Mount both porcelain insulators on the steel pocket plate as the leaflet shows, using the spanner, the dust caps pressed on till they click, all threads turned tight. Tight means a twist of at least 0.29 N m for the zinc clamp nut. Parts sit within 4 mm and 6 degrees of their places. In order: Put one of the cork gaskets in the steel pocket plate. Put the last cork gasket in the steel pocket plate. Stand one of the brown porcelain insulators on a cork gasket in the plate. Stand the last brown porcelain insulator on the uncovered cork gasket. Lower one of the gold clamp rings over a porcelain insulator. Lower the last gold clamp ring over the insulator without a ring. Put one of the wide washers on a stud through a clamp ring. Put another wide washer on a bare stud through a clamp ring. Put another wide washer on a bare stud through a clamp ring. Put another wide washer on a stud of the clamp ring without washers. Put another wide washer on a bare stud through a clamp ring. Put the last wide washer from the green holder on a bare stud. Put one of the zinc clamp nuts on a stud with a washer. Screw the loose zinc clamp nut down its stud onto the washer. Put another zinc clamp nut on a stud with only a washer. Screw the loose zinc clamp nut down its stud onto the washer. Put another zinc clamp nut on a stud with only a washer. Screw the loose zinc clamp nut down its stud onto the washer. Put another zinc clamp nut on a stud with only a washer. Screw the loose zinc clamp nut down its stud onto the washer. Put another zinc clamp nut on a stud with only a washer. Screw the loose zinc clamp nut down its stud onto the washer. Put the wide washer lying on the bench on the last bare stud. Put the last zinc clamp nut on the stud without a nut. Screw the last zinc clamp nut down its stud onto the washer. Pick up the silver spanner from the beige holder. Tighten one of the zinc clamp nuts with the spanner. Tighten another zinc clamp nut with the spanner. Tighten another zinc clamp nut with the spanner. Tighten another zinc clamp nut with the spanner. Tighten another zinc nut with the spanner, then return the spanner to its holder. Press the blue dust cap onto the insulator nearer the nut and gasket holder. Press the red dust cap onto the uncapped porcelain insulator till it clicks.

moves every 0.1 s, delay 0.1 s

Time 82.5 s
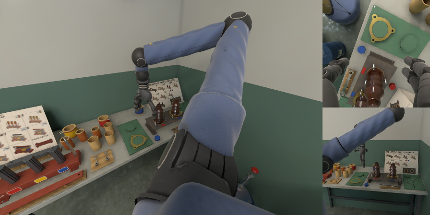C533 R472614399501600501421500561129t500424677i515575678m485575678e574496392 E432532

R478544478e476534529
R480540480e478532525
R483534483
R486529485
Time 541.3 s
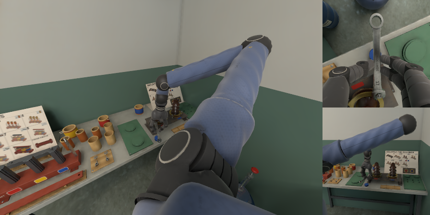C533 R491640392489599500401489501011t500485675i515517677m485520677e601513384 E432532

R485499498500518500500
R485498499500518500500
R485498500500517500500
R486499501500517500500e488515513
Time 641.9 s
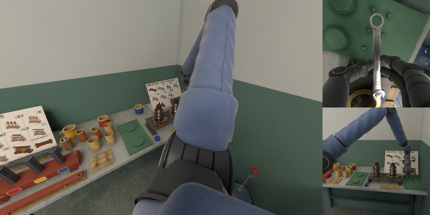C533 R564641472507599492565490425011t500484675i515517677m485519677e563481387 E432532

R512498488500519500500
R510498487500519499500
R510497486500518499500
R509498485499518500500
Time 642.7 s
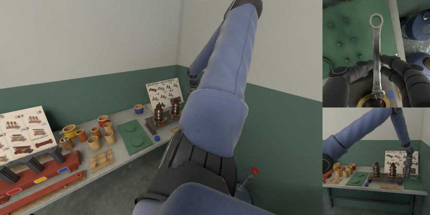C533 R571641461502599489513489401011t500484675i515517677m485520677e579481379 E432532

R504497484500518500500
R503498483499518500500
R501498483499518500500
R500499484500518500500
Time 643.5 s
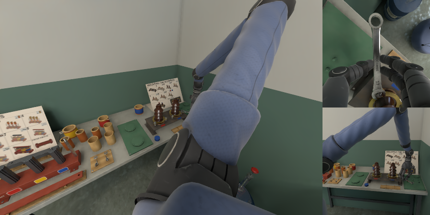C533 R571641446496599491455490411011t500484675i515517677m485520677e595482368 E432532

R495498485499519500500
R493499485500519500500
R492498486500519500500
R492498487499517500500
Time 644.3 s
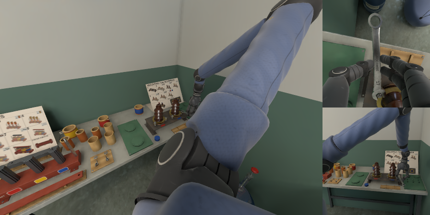C533 R566641438492599493422490438011t500484675i515517677m485520677e606485360 E432532

R496498496500506500500
R496498496500506500500
R495498496500507500500
R495498496499507500500
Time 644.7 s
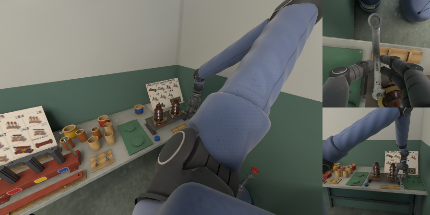C533 R564641436492599494417490446011t500484675i515517677m485520677e607485359 E432532

R495499496500506500500
R501499500500498500500t500525488i500478490m500480493
R503498502
hold
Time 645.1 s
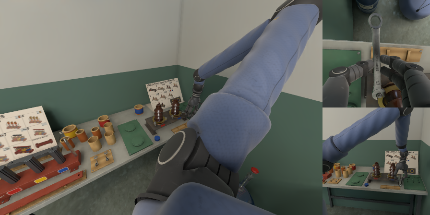C533 R564641436492599493417489445011t500484676i515517677m485520678e607485359 E432532

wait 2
R499498499500501500500
R497498497500503500500
R496498496501505499500
R496498496501506499500
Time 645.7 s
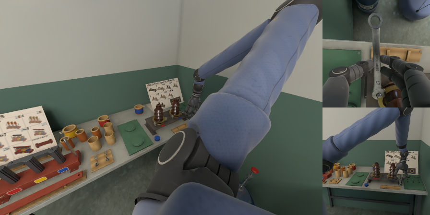C533 R563641436492599494416490447011t500484676i515517677m485520678e608485358 E432532

R496498496500507500500
R496499497500506500500
R496499497500506500500
R495498496500506500500
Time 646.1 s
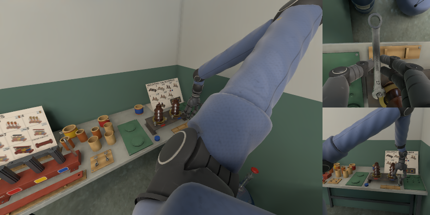C533 R562641434492600495411490455011t500484676i515517677m485520678e610486358 E432532

R495498496500506499500
R496499497500506499500
R496499497500506500500
R495498497500506500500
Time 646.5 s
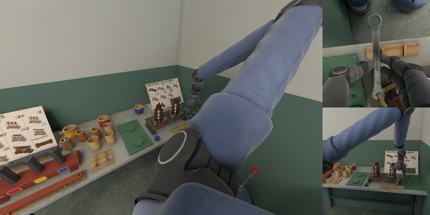C533 R560641433492600496407491463011t500484676i515517677m485520678e611487357 E432532

R495498497500506500500
R495499497500506500500
R495499497500506500500
R495498498501505499500
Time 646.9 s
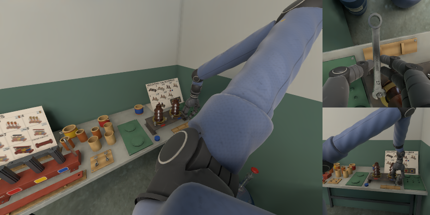C533 R558641432491600497404491473011t500484676i515517677m485520678e612488357 E432532

R496498498501505499500
R495498497500506500500
R495499497500506500500
R495499498500506500500
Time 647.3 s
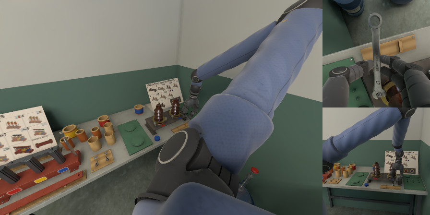C533 R556641431492600498403492479011t500484676i515517677m485520678e612489356 E432532

R495498498500506500500
R495498498500506499500
R495498498500506499500
R495499498500506500500m500479491
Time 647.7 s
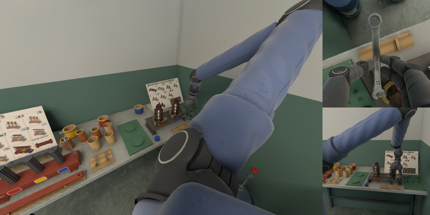C533 R554641431493600499401493489011t500484676i515517677m485520678e613489357 E432532

R495499498500506500500
R495498498500506500500
R495498499500506500500
R495498499500506499500
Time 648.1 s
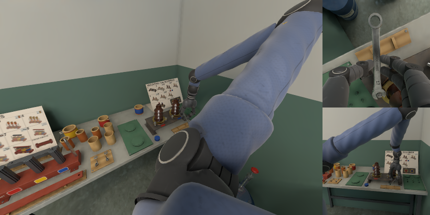C533 R552641430493600500400493496011t500484676i515516677m485520678e613490357 E432532

R495498498500506499500
R495498498500506500500
R495499499500506500500
R495499499500506500500
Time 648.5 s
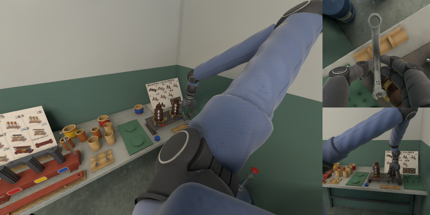C533 R550641430493600500400493505011t500484676i515516677m485520678e613491358 E432532

R495498499500506500500
R495498499500506500500
R495498499500506500500
R495499499500506500500
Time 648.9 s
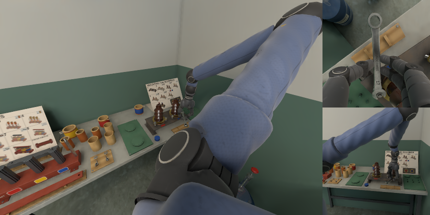C533 R548641430493600501401493514011t500484676i515516677m485520678e613492358 E432532

R495499499500506500500
R495498500500506500500
R495498500500506500500
R495499500500506500500
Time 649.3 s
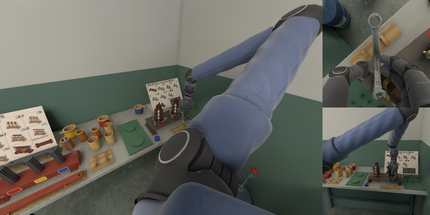C533 R545641430494600502403493523011t500484676i515516677m485520678e613493359 E432532

R495499500500506500500
R495498500500506500500
R495498500500506500500
R495498500500506500500
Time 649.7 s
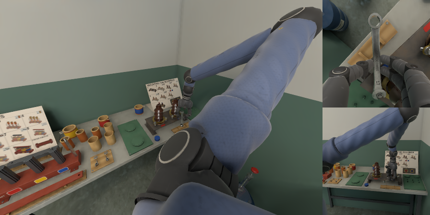C533 R543641430494600502405493532011t500484676i515516677m485520677e613495360 E432532

R495498500500506500500
R495499500500506500500
R495499500500506500500
R495498501500506500500
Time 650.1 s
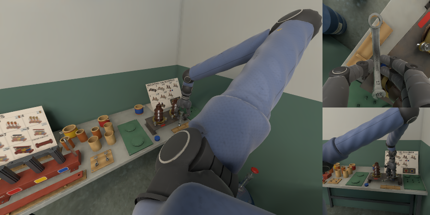C533 R541641431494600503409493540011t500484676i515516677m485520677e613496362 E432532

R496498501500504500500
R498498500500502500500
hold
hold
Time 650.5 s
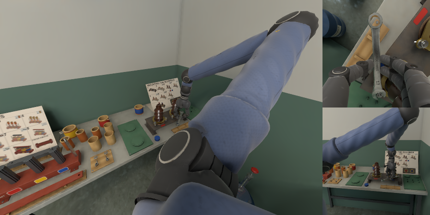C533 R540641431494600503410493543011t500484676i515516677m485520677e613496362 E432532

R501499498501499502500
R502499495502498504500
R502498488
R503498483500497501500
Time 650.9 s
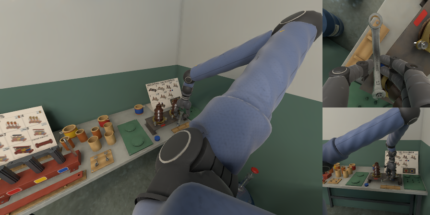C533 R541641429491599504409490541011t500484676i515516677m485520677e616496358 E432532

R515498485500485500500
R529498491500472500500
R537497499500465500500e500489490
R539498506500462500500
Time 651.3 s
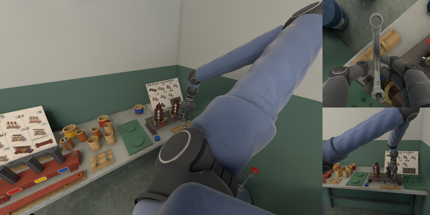C532 R554641426490599500401490498011t500484676i515517677m485519677e617491353 E432532

R537498513500462500500
R535498517501461499500
R527498516501468499500
R518497513501477500500
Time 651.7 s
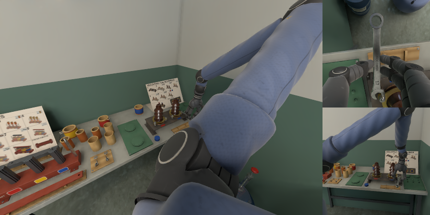C533 R567641431491599495413490452011t500484676i515517677m485519677e611485354 E432532

R509497508501487500500
hold
R500498499
hold
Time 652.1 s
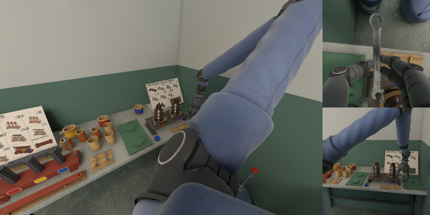C533 R570641434491599494419490442011t500484676i515517677m485519677e609484355 E432532

hold
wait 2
R498499500
hold
hold
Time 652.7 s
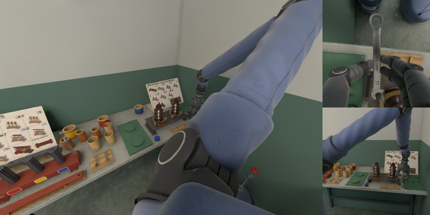C533 R569641434492599494419490442011t500484676i515517677m485519677e609484356 E432532

R500498499500499500500
hold
R498498499
R496498500
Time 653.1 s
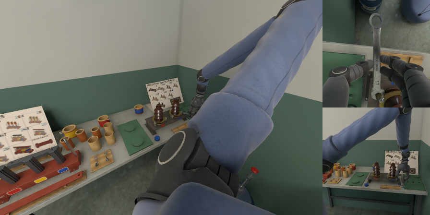C533 R569641434492599494419490442011t500484676i515517677m485519677e609484356 E432532

R495498500
R495498500500499500500
R495497501
R496497501
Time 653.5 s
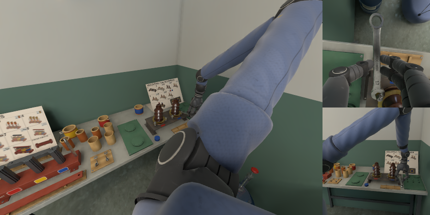C533 R567641434492599494420490441011t500484676i515517677m485519677e608484357 E432532

R497498501
R496499501
R495499502
R495498502
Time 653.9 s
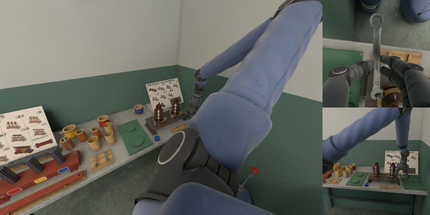C533 R566641435492599494420490441011t500484676i515517677m485519677e608484358 E432532

R495498502
R494498502
hold
hold
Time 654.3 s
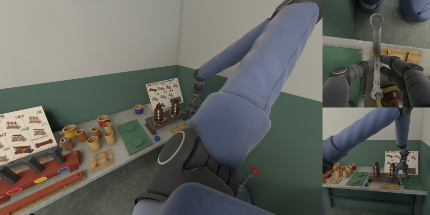C533 R564641436492599494420490441011t500484676i515517677m485519677e607485359 E432532

hold
hold
hold
R498499498500502500500
R496499496500505500500
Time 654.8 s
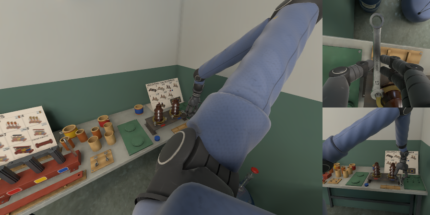C533 R564641436492599494419490442011t500484676i515517677m485519677e607485359 E432532

R495498496501506500500
R496498496501506500500
R496498496500505500500
R495498496500505500500t500525488i500479491
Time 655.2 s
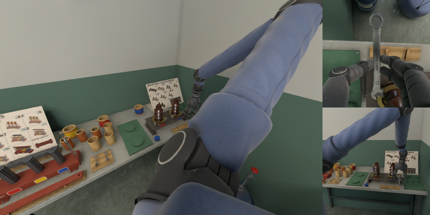C533 R562641435491600496414490449011t500484676i515517677m485519677e609486357 E432532

R495498496500505500500
R495498496500506499500
R495498497500506499500
R495499497500505500500
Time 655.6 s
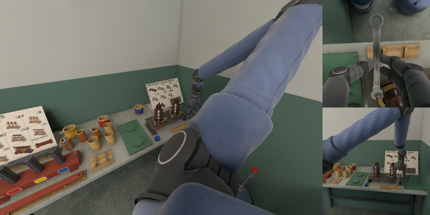C533 R560641433492600497410491458011t500484676i515517677m485519677e610486357 E432532

R496499497500505500500
R495498497500506500500
R495498496501506500500
R495498497501505500500
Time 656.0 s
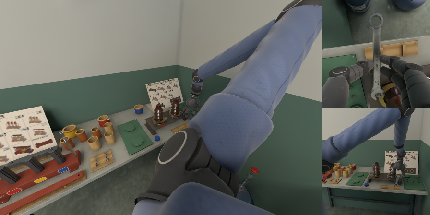C533 R559641432491600498407491465011t500484676i515516677m485519677e611487356 E432532

R495498497500506500500
R495499497500506499500
R495499497500505499500
R494498497500505500500
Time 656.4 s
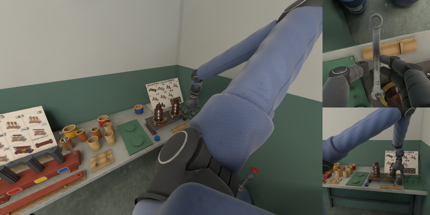C533 R557641431492600499404492473011t500484676i515516677m485519677e612488356 E432532

R494498497500506500500
R495498497500506500500
R495498498500506500500
R494498498500506499500
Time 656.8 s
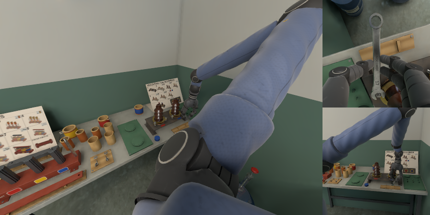C533 R555641431492600499402492483011t500484676i515516677m485519677e612488356 E432532

R494499497500505499500
R494499498500505500500
R494498498500506500500
R495498498500506500500
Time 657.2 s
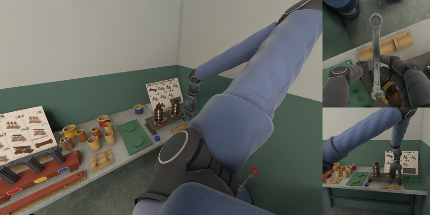C533 R553641430493600500401493491011t500484676i515516677m485519677e612489356 E432532

R494499498500506500500
R494499498500505500500
R494498498500505499500
R494498498500506499500
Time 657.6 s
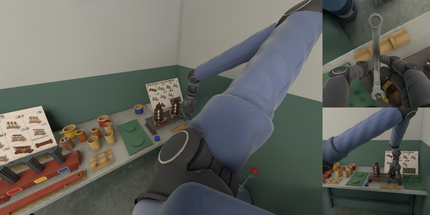C533 R551641430493600501400493498011t500484676i515516677m485519677e613490357 E432532

R494498498500506500500
R494498499500506500500
R494498499500506500500e501508506
R494498499500506500500e501508506
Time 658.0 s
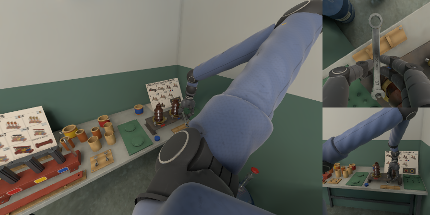C533 R549641429494600501400494507011t500483676i515516677m485519677e613491358 E432532

R494498499500505500500e500507506
R494498499500505500500
R494499499500506500500
R494499499500506500500
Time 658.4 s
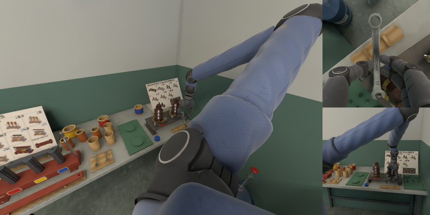C533 R547641429494600502401494515011t500483676i515516677m485519677e614493358 E432532

R493498499500506500500
R493498499500506500500
R493499500500506500500
R493499500500506500500
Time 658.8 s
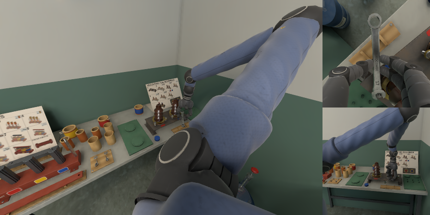C533 R545641429494600502403494524011t500483676i515516677m485519677e614494359 E432532

R494498500500506500500
R494498500500505500500
R493498500500506500500
R493498500500506500500t500526487i500481492m500481492
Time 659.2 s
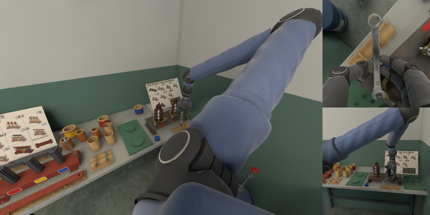C533 R543641430495600503406494532011t500483676i515515677m485519677e613495361 E432532

R494498501500506500500
R493498501500506500500
R493498501500506501500
R494499501500505501500
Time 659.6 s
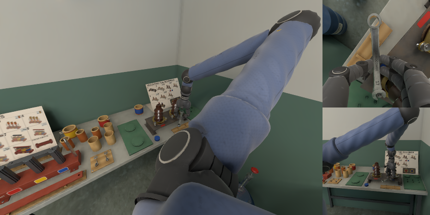C533 R541641430495600503409494540011t500483676i515515677m485519677e613496362 E432532

R495498500500503500500
R496498500
hold
hold
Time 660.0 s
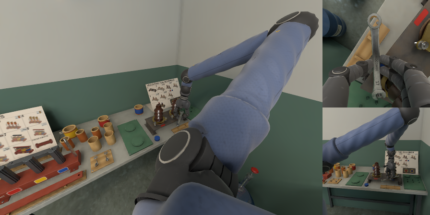C533 R540641430495600503410494542011t500483676i515515677m485519677e613496362 E432532

R500498499501498502500
R503498498501496503500
R503498492501495503500
R503496486501496502500
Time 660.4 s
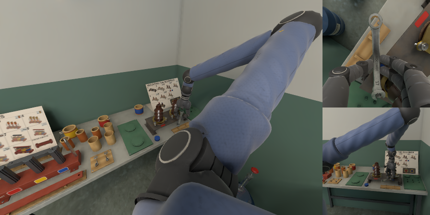C533 R541641429491600504408491538011t500484676i515516677m485519677e615496359 E432532

R502483484500498500500
R500467487499499499500
R499450492499500497500
R498438497498500496500
